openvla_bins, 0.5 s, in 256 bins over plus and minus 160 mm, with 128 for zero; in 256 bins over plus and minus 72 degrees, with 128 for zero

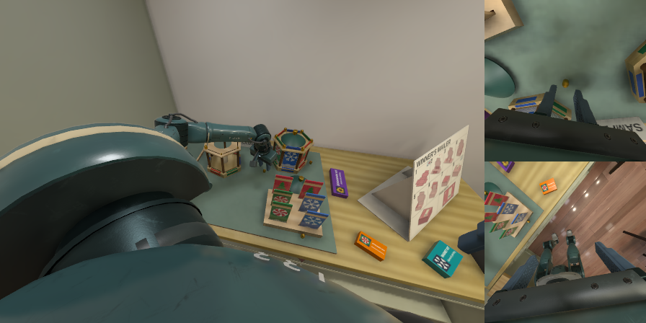R 307 124 154, 0 72 69, 67 52 -54, 110. L 106 21 761, 18 57 80, -73 -47 50, 34. Base. Head 48 44. Camera 594, 0 -72 -69

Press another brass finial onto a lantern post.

128 128 128 128 128 128 255 129 140 139 129 128 128 63 128 128 128 128 128
